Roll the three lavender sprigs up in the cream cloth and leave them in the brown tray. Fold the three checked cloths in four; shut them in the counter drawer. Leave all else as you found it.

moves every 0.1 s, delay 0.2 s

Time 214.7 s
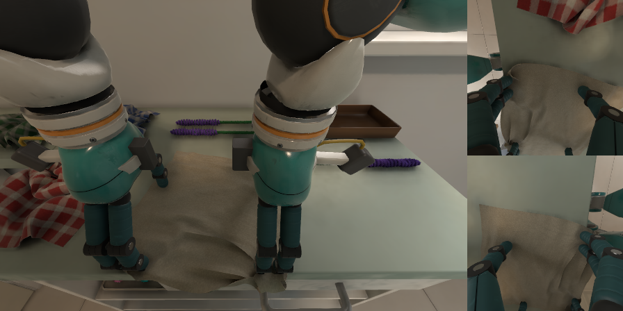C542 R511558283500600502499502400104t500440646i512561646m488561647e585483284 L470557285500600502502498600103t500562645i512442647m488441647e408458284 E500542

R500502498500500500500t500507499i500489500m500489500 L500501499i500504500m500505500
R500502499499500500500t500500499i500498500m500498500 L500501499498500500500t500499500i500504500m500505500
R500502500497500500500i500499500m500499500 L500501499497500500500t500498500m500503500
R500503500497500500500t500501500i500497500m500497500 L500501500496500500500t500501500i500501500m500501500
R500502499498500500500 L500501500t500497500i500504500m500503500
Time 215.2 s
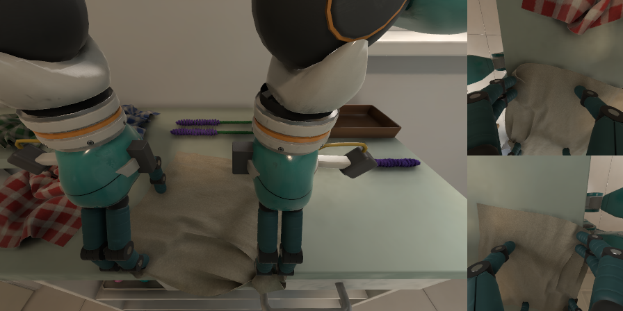C542 R511558281500600500499500400098t500442646i512557647m488558647e585483284 L470558284500600500501500600091t500556646i512448646m488448647e408458284 E500542

R500501499t500501500i500499500m500499500 L500501498
R500501498t500504500i500497500m500497500 Lt500498500i500502500m500502500
R500501498t500504500m500497500 L500501497i500499500m500499500
R500501498t500504500m500498500 L500501497t500506500i500490500m500491500
R500501497t500501500i500501500m500500501 L499501497t500502500i500497500m500497500
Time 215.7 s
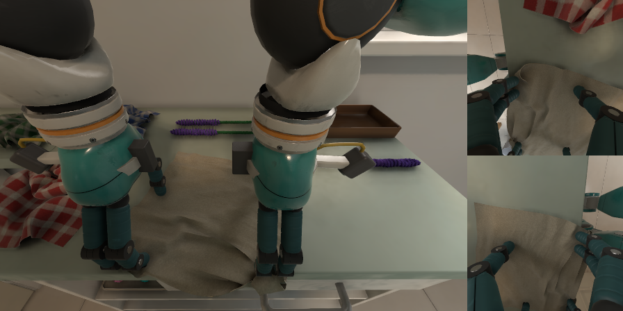C542 R511559281500600498499498400095t500442645i512555646m488555646e585483284 L470558284500600498501502600087t500555645i512451646m488450647e408458284 E500542

R500501497t500493500i500508500m500508500 L499501497t500507500i500490500m500490500
R500501498t500495500i500503500m500502500 L500501498i500499500m500499500
R500501498t500490500i500510500m500510500 L500501498t500509500i500491500m500491500
R500501498t500494500i500501500m500501500 L500501498i500499500m500500499
R500501497t500490500i500509500m500509500 L500501498t500509499i500492500m500492500
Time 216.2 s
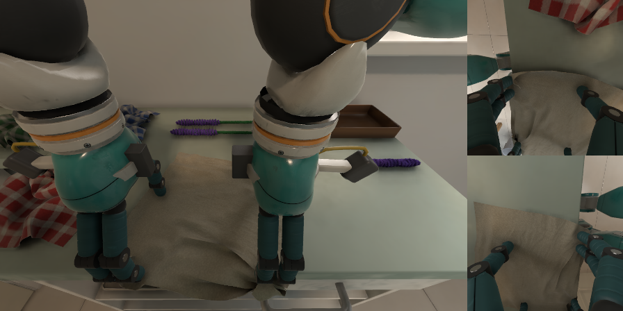C542 R511559280500600498499498400101t500440645i512558647m488558647e585484284 L470558282500600498502502600101t500561645i512443647m488442647e408458284 E500542

R500501497500500500500t500494500i500501500m500500499 L500501498i500499500m500499500
R500501498t500491499i500508500m500508500 L500501497t500509498i500491500m500490500
R500501498t500495499i500501500m500502500 L500501497500500500500t500505499i500497500m500498500
Rt500493498i500509500m500510500 L500501498t500506499i500491500m500491500
R500500499t500497500 L500500499t500503501i500493500m500494500
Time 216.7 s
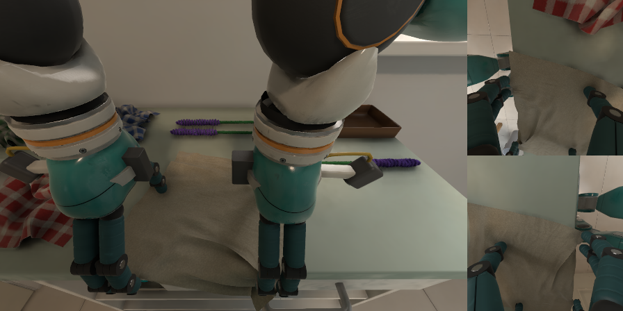C542 R511559278500600499499499400122t500427645i512566647m488566647e585484284 L470558281500600498502502600121t500573644i512434647m488434647e408459284 E500542

R500500499t500499501 L500500499t500499502m500494500
Rt500502502 Lt500496503i500498500
Lt500494503
Lt500494503
Rt500502501
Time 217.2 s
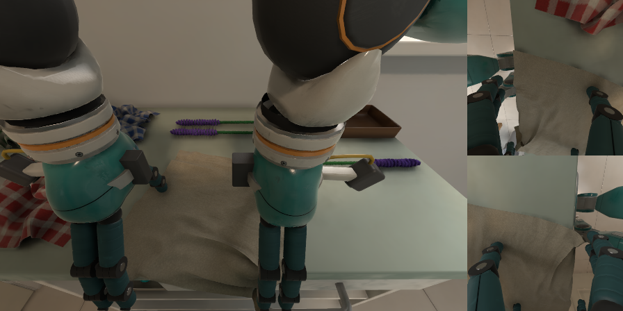C542 R511559277500600498499498400126t500424645i512574647m488574647e585484284 L470558280500600499502501600126t500575645i512426647m488426647e408459284 E500542

Rt500503501
hold
Lt500497501
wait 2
Lt500498501
Lt500498500
Lt500499500
Rt500502500
R500500500498500500500 L500500500497500500500
R500499500496500500500 L500499500496500500500
R500498501495500500500 L500499501495500500500
R500498501496500500500 L500499501495500500500
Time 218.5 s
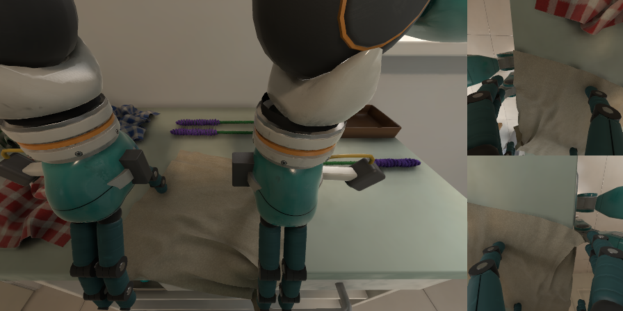C542 R511559277500600498499498400126t500426645i512574647m488574647e585484284 L470558280500600498502502600126t500574646i512427647m488426647e407459284 E500542

R500499502497500500500t500501501 L500500500496500500500t500499501
R500500503498500500500 L499501500
R499500505498500500500
R499501507t500500501 L498501501t500499500
R499501508t500499500
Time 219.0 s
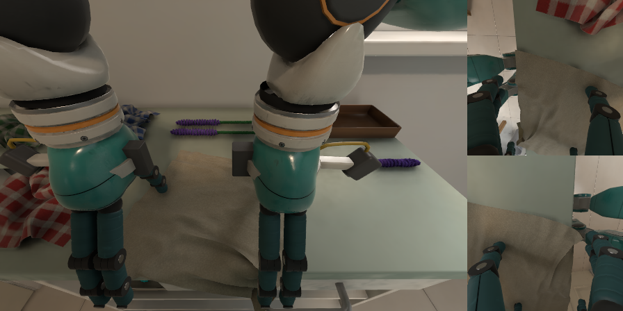C542 R511558278500600492499492400126t500427646i512574647m488574647e585483284 L470557280500600493502507600126t500574646i512427647m488426647e407458284 E500542

R500501510 L498502501498499501500
R500501512498500500500 L497501501
R499501513 L497501501
R499501513 L497502501
R499501514t500499500 L497501501
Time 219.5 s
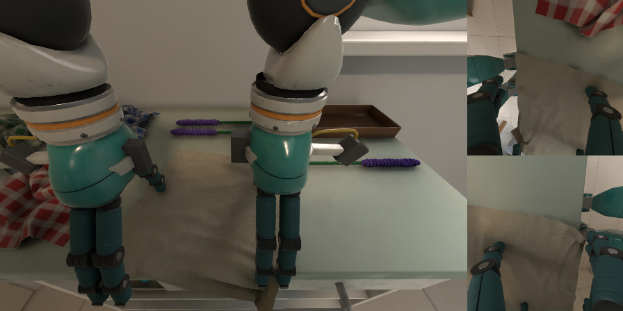C542 R511557283500600491499491400126t500426646i512574647m488574647e584483284 L469556281500600492501508600126t500574645i512427647m488426647e407458284 E500542

R499501514 L497501502
R499501513 L497501502
R499501512 L497501501
R499501511 L497502501499500500500
R500501510
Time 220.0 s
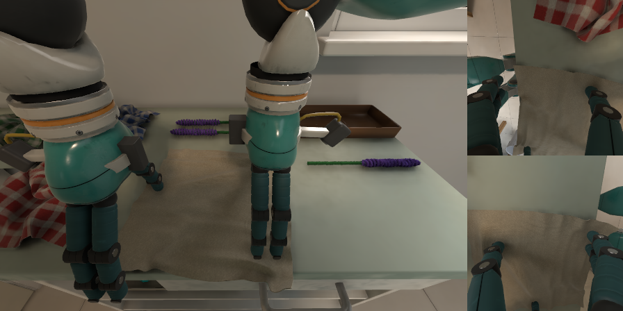C542 R510557290500599490499490401126t500424646i512574647m488574647e583482285 L468556282500600492501508600126t500574645i512427647m488426647e406458283 E500542

R500501509499500500500 L498501500t500499501
R499501506t500501500
Lt500498501
hold
hold
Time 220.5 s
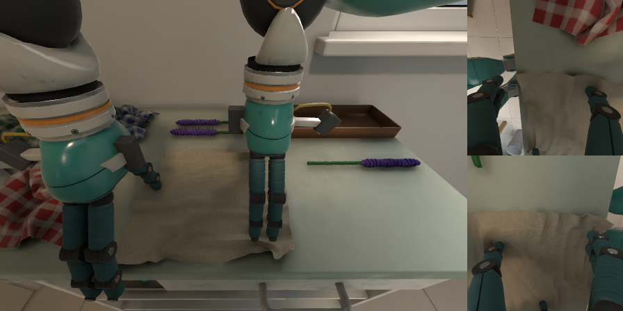C542 R510557294499599490499490401126t500425646i512574647m488574647e582482285 L467556282500600492502508600126t500575646i512427647m488426647e405458283 E500542

R501496500500500500500t500501500i500499500m500499500 L500496501t500499500m500501500
R502490500502500500500t500505501i500497501m500496501 L500491502500500500500t500496501i500503501m500503501e501490499
R502486500503500500500t500505501i500496501 L502487504501500500500t500498500i500503500m500503500
R503486500502500500500t500504501m500497501 L502486504501500500500t500496500i500504500m500504500
R505490501502500499500t500503499i500497499m500496499 L502490506501500500500t500497499i500503499m500504499
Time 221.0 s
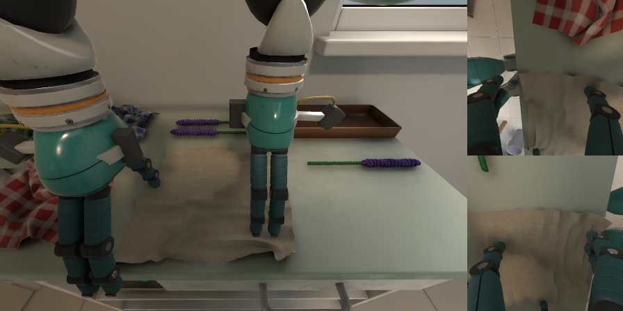C542 R510554294499600492499492400126t500428646i512572647m488572647e583481285 L468554282500600492502508600126t500572646i512428647m488428647e405456283 E500542

R508493502i500493499m500493499 L503493509502500500500t500497499i500503499m500504499
R512495503501500500500t500502499i500497499m500497499 L503495512t500497499i500504499m500504499
R515495503502500500500t500506500i500496500m500496500 L503495514501500500500t500494500i500505500m500505500
R518495504502500500500t500503500i500496500m500495500 L503496517502500500500t500497500i500505500m500505500
R521496505t500507500m500495500 L503496519t500494500i500506500m500506500
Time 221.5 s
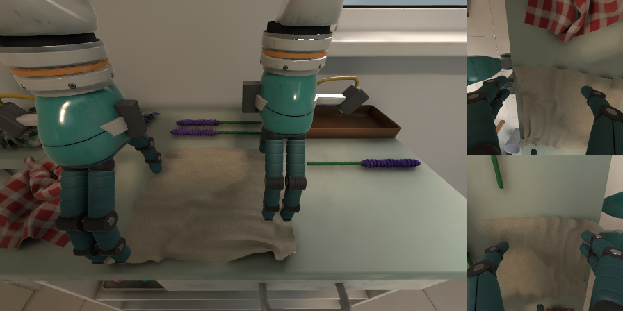C542 R515550296500600495499495400115t500432646i512565647m488565647e587477285 L469549287500600495501505600115t500567645i512434646m488435646e406452282 E500542

R524496506501500500500t500507500i500496500m500496500 L503496521501500500500t500493500i500505500m500505500
R526496506502500500500i500496500m500496500 L504496523502500500500t500494500i500505500m500506500
R527497506t500507500i500496500m500495500 L504497524t500493500i500505500m500506500
R528498506501500500500t500507500i500492500e521490489 L503498523501500500500t500493500i500506500m500506500
R528498507i500496500m500495500 L503498524501500500500i500506500m500506500
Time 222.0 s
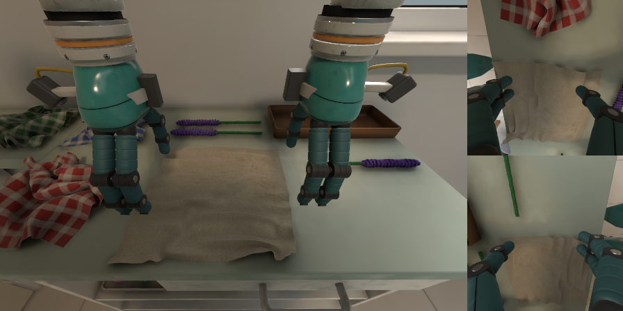C542 R527547298500600499499499400100t500442646i512560647m488559647e597474280 L471547298500600498502502600099t500558646i512441646m488443646e408452283 E500542

R528497507t500506500i500492500m500495500 L503498524502500500500t500493500i500506500m500506500
R527498506501500500500t500505500i500496500m500495500 L504499523i500506500m500506500
R526499506t500506500i500492500m500492500 L503499523t500497500i500506500m500506500
R524499506t500505500i500496500m500495500 L503499521t500496499i500506500m500506500e509501504
R522500506t500506500i500495500m500495500 L503500519i500506500m500506500e509501504
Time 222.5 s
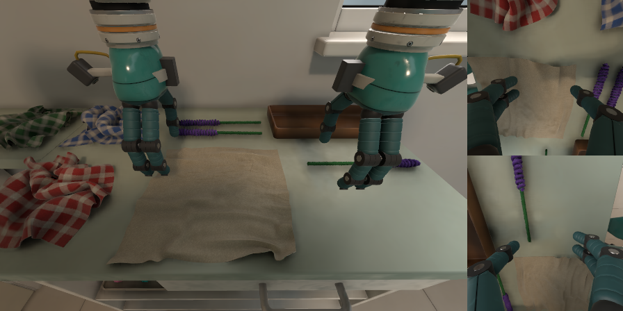C542 R542546302500600500499500400084t500451646i512551647m488552647e608470274 L473546311500600499501501600081t500549646i512450646m488451646e411453285 E500542

R521500506i500495500m500495500 L503500519t500499500i500506500m500505500e508502503
R521500506t500506500m500495500 L503500518t500496500i500505500m500505500
R521501506i500495500m500495500 L502500518t500498500i500505500m500505500
R521502505t500503500i500495500m500495500 L502502518t500493500i500505500m500505500
R520502505t500504500i500495500m500495500 L503502518i500505500m500505500
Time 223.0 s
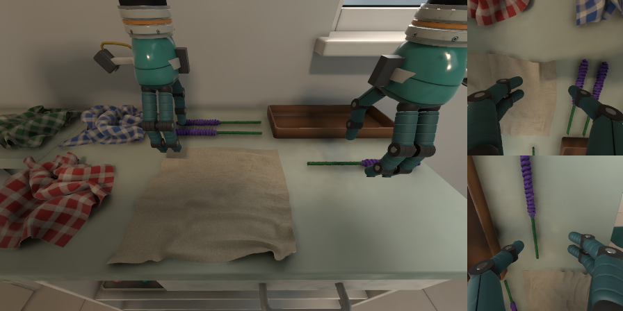C542 R554546305500600500499500400069t500458646i512544647m488544647e616467268 L474545322500600499502501600070t500545645i512458646m488459646e416454287 E500542

R520502506t500505500i500495500m500495500 L503502517501500500500t500495500i500505500m500505500
R520503506i500495500m500495500 L503502516t500495500i500505500m500505500
R518503505t500505500i500495500m500495500 L502502516t500495500i500505500m500505500
R516503505t500505500i500495500m500495500 L502502515t500495500i500505500m500505500
R515503505t500506500i500495500m500495500 L502503513t500495500i500505500m500505500
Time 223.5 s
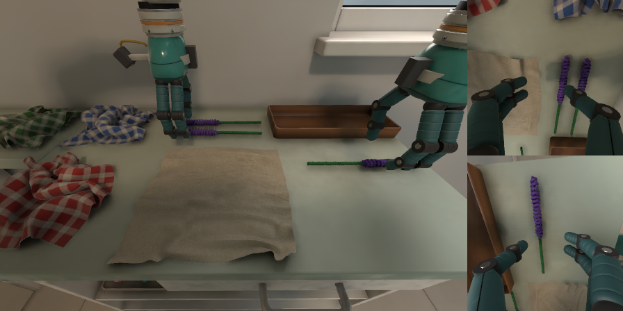C542 R565547308499600500499500400056t500464646i512538647m488537647e620466263 L476546331500600500502500600056t500538645i512464646m488465646e421458289 E500542

R512504504i500495500m500495500 L502503511t500495500i500505500m500505500
R510504503t500506500i500495500m500495500 L501504510t500495500i500505500m500505500
R508506502i500495500m500495500 L501506508t500495500i500505500m500505500
R507508502t500506500i500495500m500495500 L501508506t500495500i500505500m500505500
R505508502i500494500m500495500 L501509505t500495500i500505500m500504500
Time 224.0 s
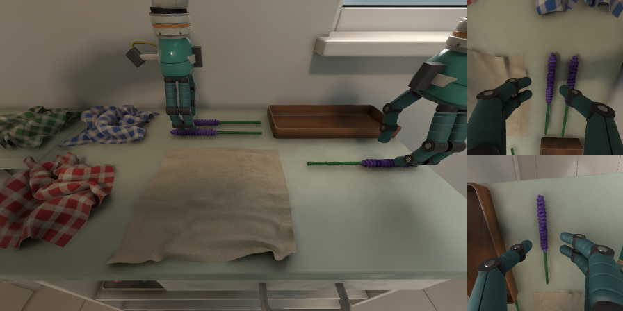C542 R572549311499600500499500400042t500471646i512531647m488531647e623466260 L476548338500600500501500600042t500531645i512471646m488472646e426461290 E500542

R503507501i500494500m500495500 L501509504t500495500i500505500m500504500
R501505500t500503499i500497500m500498500 L500506502t500499500i500500501m500500501
Rt500500499i500498500m500497500 Lt500497499i500503499m500503499
Ri500499500 Lt500498500i500501500m500501500
Rt500499500 Lt500497499i500503499m500503499
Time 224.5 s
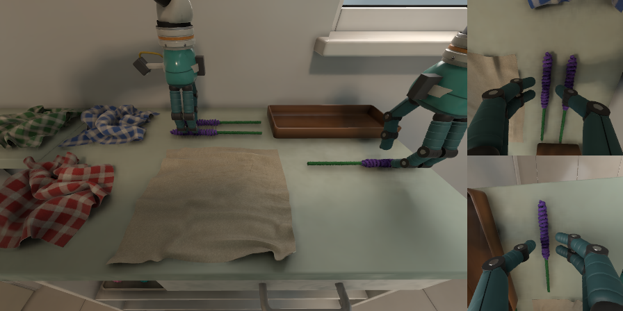C542 R574553311499600500499500400030t500477645i512524647m488525647e623468260 L477552340500600500501500600031t500525645i512476647m488477647e429465290 E500542

Lt500497500i500503500m500502500
R500503500i500499500 L500503501t500501500i500499500m500499500
R500507501 L500507501t500498500i500501500m500501500
R500510501t500503499i500497499m500497499 L500510501t500501501i500499501m500499501
R500510500t500499500i500499500m500499500 L500510501
R500508499t500503499i500497499m500497499 L500508501
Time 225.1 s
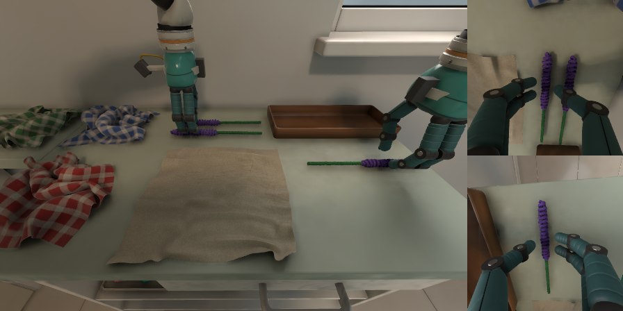C542 R574554311499600500499500400030t500476645i512523647m488523647e623469260 L477553340500600500501500600027t500523645i512478646m488479646e429466290 E500542

R500506500t500503499i500497499 L500506500
Rm500498499 L500503500
R500501500t500499501i500501501m500501501
Ri500502501
Rt500498501i500501501m500501501 Lt500498499i500502499m500502499
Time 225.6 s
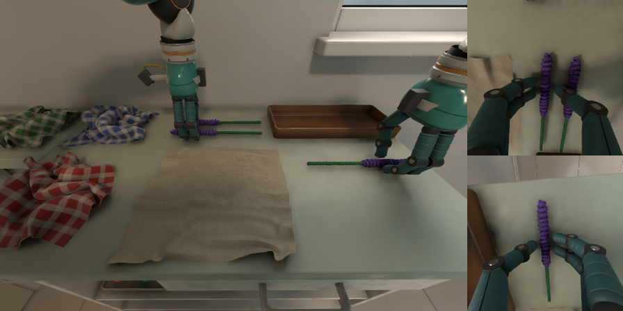C542 R574558311499600500499500400023t500479644i512519646m488520646e622471260 L477557340500600500501500600028t500523646i512478647m488478647e430469290 E500542

Rt500503499i500497499m500497499 Lt500495499i500505499m500504499
Rt500501500i500499500m500499500 Lt500498499i500502499m500502499
Rt500504499i500497499m500497499 Lt500496499i500503499m500503499
Rm500498500 Lt500500501i500501500m500501500
Rt500500501i500499500m500499500 Lt500498500i500501500m500501500
Rt500502500i500498500m500498500 Lt500498500i500502500m500502500
Rt500500501i500500501m500499500 Lt500501501i500500501m500500501
Rt500503499i500498500m500497500 Lt500500501
Rt500499500i500501500m500501500 Lt500497499i500502499m500502499
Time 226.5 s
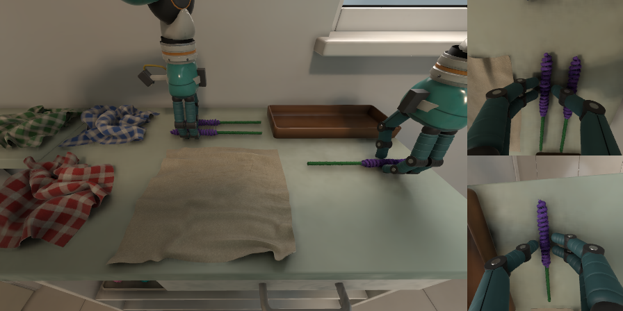C542 R574558311499600500499500400019t500481645i512517646m488518646e622471260 L477557340500600500501500600019t500518645i512483646m488482646e430469290 E500542

Rt500503499i500498499m500498499 Lt500498500i500501500m500501500
Rt500501501i500499501m500499501 Lt500495498i500504499m500504499
Rt500502500i500498500m500498500 Lt500499500i500500501m500500501
Rt500502500i500498500m500498500 Lt500497499i500503499m500502499
Rt500504499i500496499m500496499 Li500502499
Ri500497499 Lt500497499i500503499m500503499
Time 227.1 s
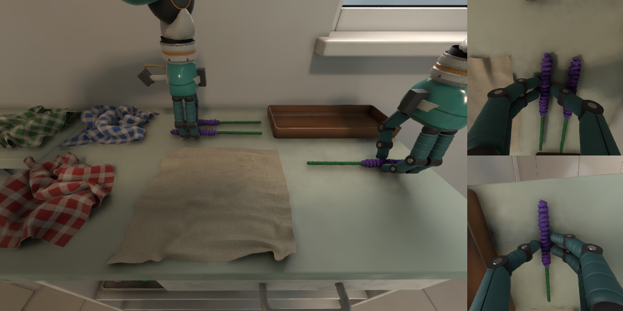C542 R574558311499600500499500400016t500483645i512517647m488517646e622471260 L477557340500600500501500600016t500516645i512484646m488483646e430469290 E500542

hold
Ri500497499 Lm500502500
hold
hold
R499494499 L500494499
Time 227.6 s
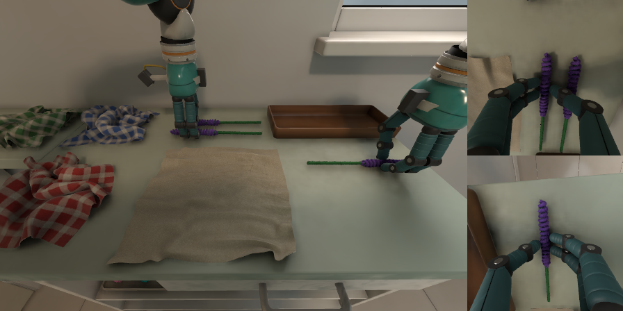C542 R574558311499600500499500400014t500484645i512515646m488515646e622471260 L477557340500600500501500600014t500516645i512484646m488484646e430469290 E500542

R497487498 L500488498
R495484497e500489500 L500485497
R494488495 L499486495
R490492493t500503499i500498500 L500489493
R484497491 L500493489
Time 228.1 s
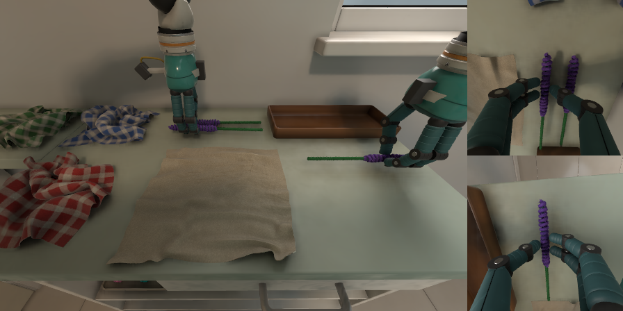C542 R573554310500600501499501400013t500484645i512515646m488515646e622468260 L477553339500600500501500600014t500515645i512485646m488484646e429466290 E500542

R476499489 L499494484
R469499487 L498494481
R463499484t500503499 L498494477
R458499482 L499495474
R454499481 L499495471499500500500
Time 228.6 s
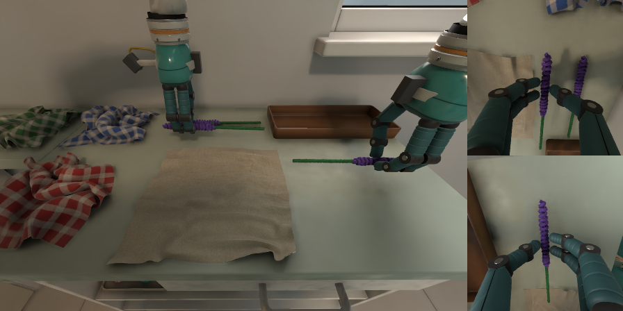C542 R562552305500600500499500400013t500485645i512514646m488515646e620469263 L476549332500600500501500600014t500515645i512485646m488484646e423460289 E500542

R452500480 L498496470
R451500480e469508524 L498496470
R451500481 L498497470e490488496
R453500481t500503499 L498497471
R456500482i500498499 L498497473
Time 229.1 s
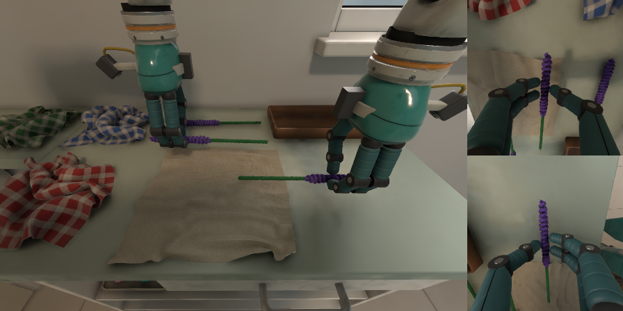C542 R537551295500600500499500400012t500485645i512514646m488514646e607474274 L476546317500600500501500600014t500515644i512485646m488484646e416455287 E500542

R460500484 L499497475
R465500487 L499498478
R473499490 L499499482
R480500492 L499499486
R486501495 L499499491
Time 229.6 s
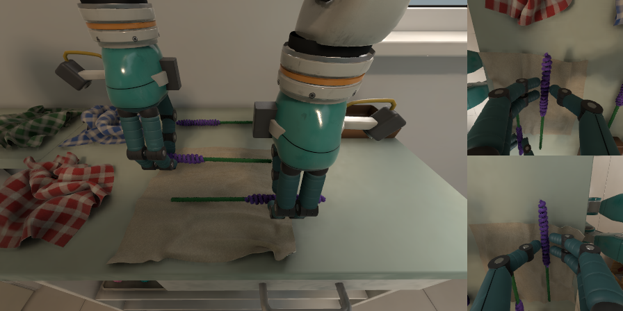C542 R515551286500600500499500400012t500485645i512514646m488514646e588479284 L475544303500600500501500600014t500515644i512485646m488484646e412450285 E500542

R490503497 L499500493
R492504498 L499500494
R493506498 L499500494
R494507498 L499500495
R495507498 L500501496
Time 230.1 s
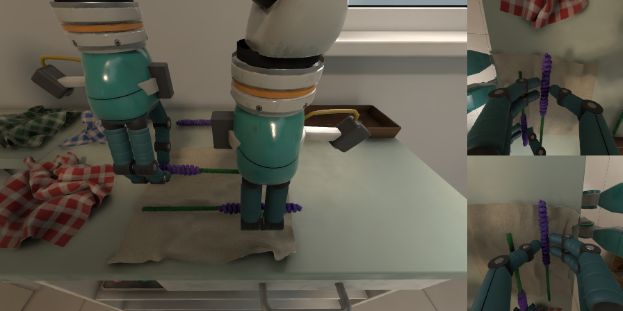C542 R507552283500600500499500400012t500485645i512514646m488514646e581481286 L474544297500600500501500600014t500515644i512485646m488484646e410449284 E500542

R496506499 L500500498
R498505500 L500500498i500502500
hold
Li500503499
Lm500502500
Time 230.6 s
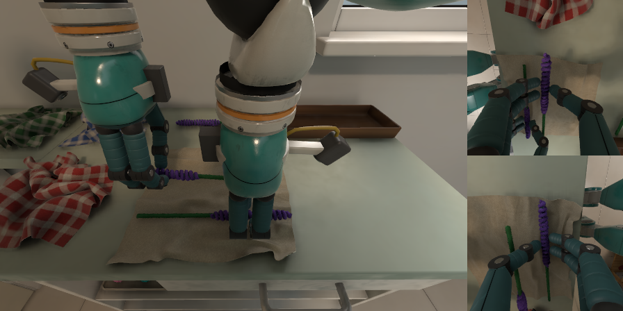C542 R504555282500600500499500400012t500485645i512514646m488514646e578483286 L474544295500600500501500600013t500515644i512485646m488485646e410449284 E500542

hold
hold
R499502500 Lt500497499
R499505500 Lm500501499
R499506500
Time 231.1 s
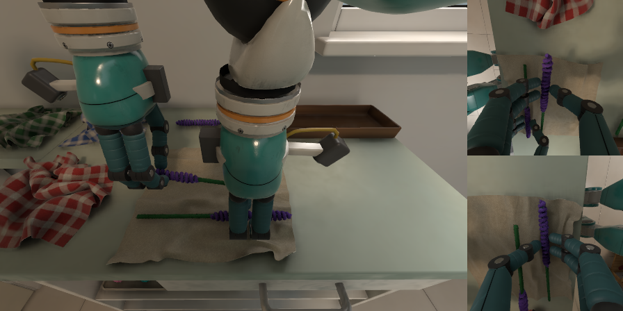C542 R504555282500600500499500400012t500485645i512514646m488514646e578483286 L474544295500600500501500600013t500515644i512485646m488485646e410449284 E500542

R499504501t500503499
R499502501 Lt500498500
Rt500502499i500499500
Rt500501500m500499500
Rt500499500i500501500m500501500 Lt500497499
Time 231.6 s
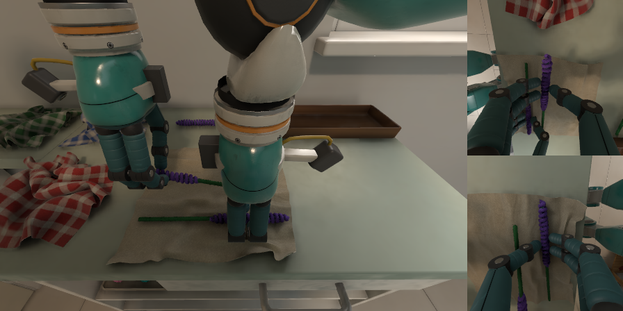C542 R504558282500600500499500400012t500485645i512514646m488514646e578484286 L474544295500600500501500600012t500515644i512485646m488486646e410449284 E500542

Rt500498500i500502500m500502500 Lm500501500
Rt500496500i500504500m500504500
Rt500496500i500504500m500504500
hold
Li500503499
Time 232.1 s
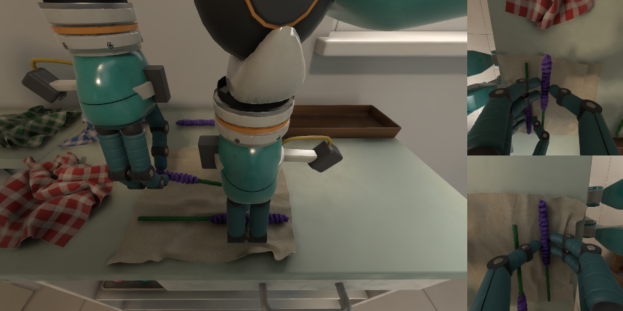C542 R504558282500600500499500400015t500483645i512516646m488516646e577485286 L474544295500600500501500600012t500515645i512485646m488486646e410449284 E500542

R500499500
R500494500
R501488500
R502484501
R504483500t500499500i500501500
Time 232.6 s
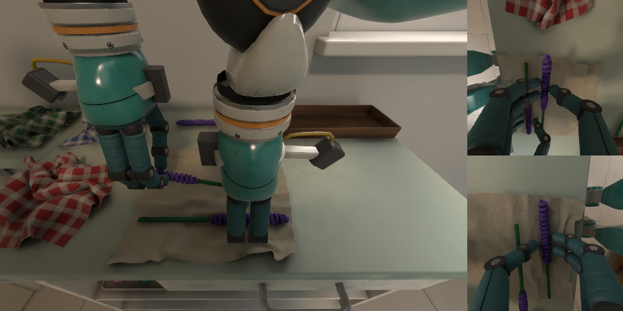C542 R504556282500600500499500400021t500480645i512519646m488519646e578484286 L474544295500600500501500600012t500514645i512485646m488486646e410449284 E500542

R510485501m500501500 L500502497
R517488501t500498500 L500503493
R526490500i500501500 L501505488
R531492500 L501506486
R530494500 L501506487
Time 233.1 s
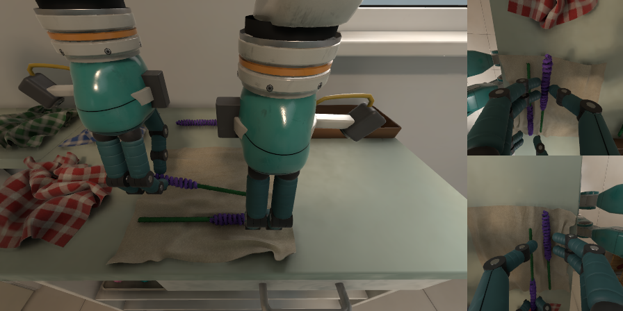C542 R510548283500600500499500400023t500479645i512520646m488520646e583479286 L474545293500600500501500600011t500514645i512485646m488486646e410450284 E500542

R524495500 L501505489e502500501
R514498500 L500503493
L500501498
hold
hold
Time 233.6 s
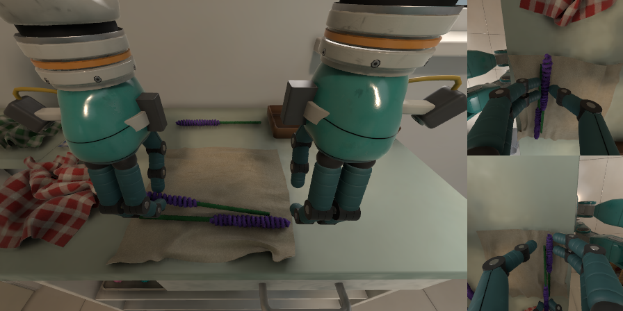C542 R522545283500600500499500400025t500478645i512520646m488520646e596475281 L474548288500600500501500600011t500514645i512485646m488486646e410451284 E500542

hold
L501502496
L502505492
L502507488
L503508487
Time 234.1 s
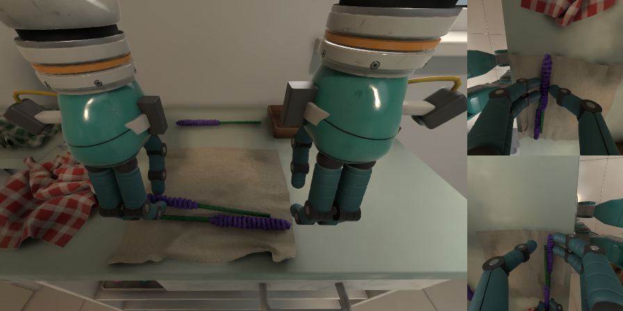C542 R522545283500600500499500400025t500478645i512520646m488520646e596475281 L475548287500600500501500600011t500514645i512485646m488486646e411451284 E500542

L503508489500501500500
L502508491
L502508494
L501508497
L500507499
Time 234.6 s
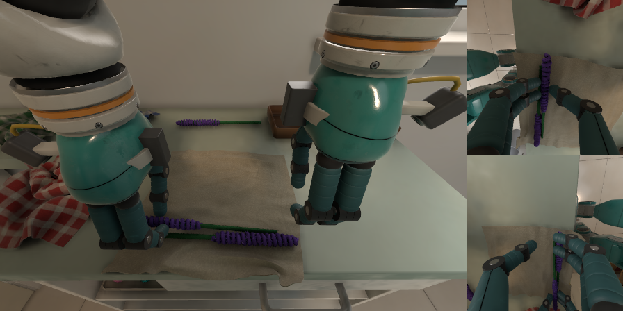C542 R522545283500600500499500400025t500478645i512520646m488520646e596475281 L476553281500600500502500600011t500514645i512485646m488486646e413455286 E500542

L500506500m500501500
hold
hold
Lt500498500
hold
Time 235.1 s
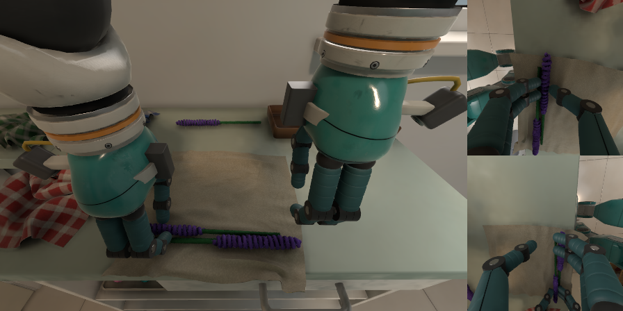C542 R522545283500600500499500400025t500478645i512520646m488520646e596475281 L476556280500600500502500600011t500514645i512486646m488486646e413457286 E500542

Li500502500m500502499
hold
L500500501
L500500502t500499500i500501500m500501500
L500500503t500501500i500499500m500499501
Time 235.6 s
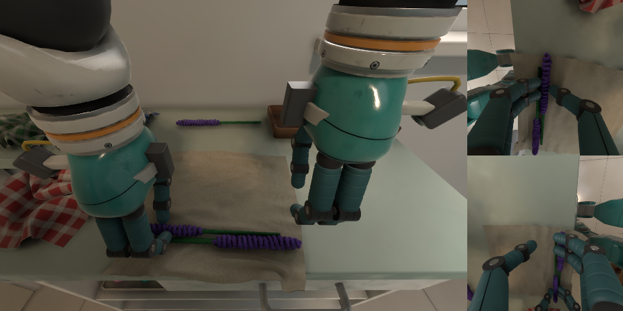C542 R522545283500600500499500400025t500478645i512520646m488520646e596475281 L476556280500600500502500600011t500514645i512486646m488486646e413457286 E500542

L500500503t500502500i500498500m500497501
L500499502t500503500i500496500m500496500
L500494502t500504500i500495500m500495500
L500489501t500505500i500497500e500489499
L501486501i500498500
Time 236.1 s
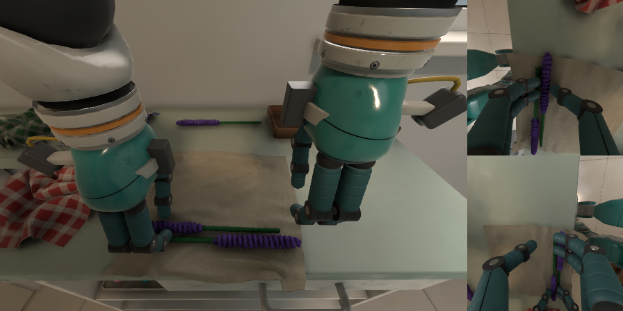C542 R522546283500600500499500400025t500478645i512520646m488520646e596475281 L476555282500600500502500600016t500517645i512484646m488484646e413457286 E500542

L501486502i500499500
L500490506i500499500m500499500
L500494513t500501500i500498500m500499500
L500497523
L500498532501499500500m500499500
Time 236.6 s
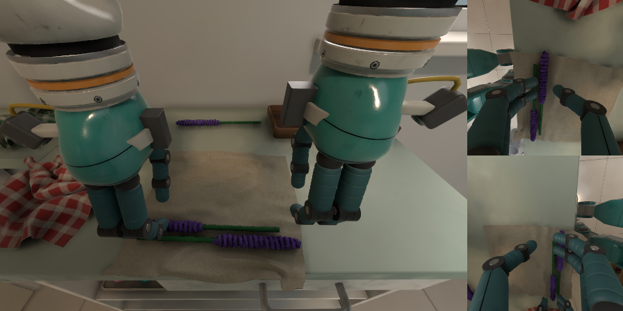C542 R522545283500600500499500400025t500478645i512520646m488520646e596475281 L476549284500600500502500600023t500521645i512481646m488480646e413452285 E500542

L501498540
L501498546e507501503
L501499551501500500500
L501499554t500501500
L501499553501499500500
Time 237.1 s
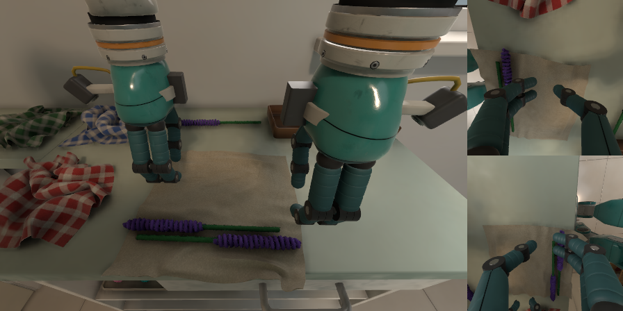C542 R522545283500600500499500400025t500478645i512520646m488520646e596475281 L477547304500600500501500600025t500522646i512479646m488479646e414452286 E500542

L501499552502499500500
L501499549
L501499545
L500500538502499500500
L500500531
